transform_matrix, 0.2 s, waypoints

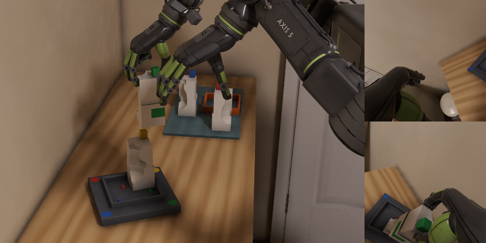R 550 -80 322, -1 -3 -100, 97 23 -1, 49, tips 15 15 124, 24 79 126, 7 79 125, -11 43 56, -22 42 51. L 464 229 409, 0 0 -100, -100 0 0, 96, tips 15 12 123, 21 -106 124, 4 -106 125, -13 -107 122, -28 -104 102. Base. Camera 545 1204 823, -5 -90 -43, -100 6 0
right matrix: -0.225 0.974 -0.006 0.550 0.974 0.225 -0.035 -0.080 -0.032 -0.014 -0.999 0.322; gripper: 0.049; thumb: 0.015 0.015 0.124; index: 0.024 0.079 0.126; middle: 0.007 0.079 0.125; ring: -0.011 0.043 0.056; little: -0.022 0.042 0.051
left matrix: 0.001 -1.000 -0.003 0.464 -1.000 -0.001 0.000 0.229 0.000 0.003 -1.000 0.409; gripper: 0.096; thumb: 0.015 0.012 0.123; index: 0.021 -0.106 0.124; middle: 0.004 -0.106 0.125; ring: -0.013 -0.107 0.122; little: -0.028 -0.104 0.102
base: 0.000 0.000 0.000

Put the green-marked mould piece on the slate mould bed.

right matrix: -0.266 0.964 -0.005 0.544 0.964 0.266 -0.032 -0.028 -0.030 -0.013 -0.999 0.294; gripper: 0.034; thumb: 0.018 0.051 0.115; index: 0.022 0.061 0.123; middle: 0.006 0.062 0.120; ring: -0.010 0.043 0.056
left matrix: 0.001 -1.000 -0.002 0.464 -1.000 -0.001 0.001 0.230 -0.001 0.002 -1.000 0.409
